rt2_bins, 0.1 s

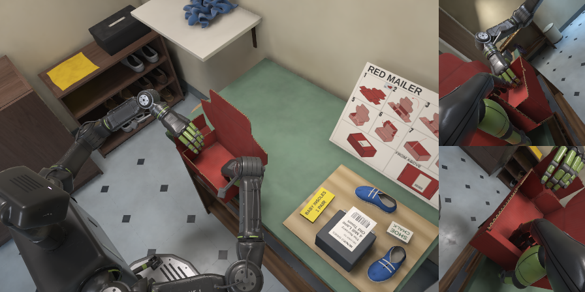R 527 -99 20, 8 -7 -99, 0 100 -7, 52, tips 15 14 124, 21 81 125, 4 81 125, -13 81 121, -27 83 110. L 504 116 78, 15 -40 -91, 3 92 -40, 95, tips 15 9 124, 21 -102 125, 4 -101 125, -13 -102 122, -28 -101 104. Base. Camera 222 -609 1025, 30 54 -79, 74 -66 -17

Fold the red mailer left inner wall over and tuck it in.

0 128 128 128 128 128 128 112 128 128 128 128 128 128 128 128 128 128 128 128 128 128 128 128 127 131 116 128 127 1 128 129 128 128 127 128 128 128 128 128 127 128 128 127 127 128 128 128
